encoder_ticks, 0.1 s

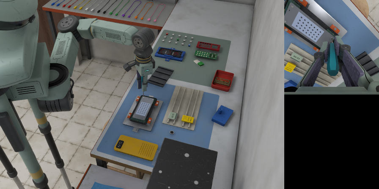R joints -83 100 74 125 72 97 127, 578 123 105, 0 0 -100, -16 99 0, 12. Torso joints 605. Base. Camera 399 -782 926, 14 71 -69, 98 -19 -1
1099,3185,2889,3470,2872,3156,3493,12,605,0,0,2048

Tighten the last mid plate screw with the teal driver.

1085,3225,2908,3472,2854,3111,3188,0,606,0,0,2048
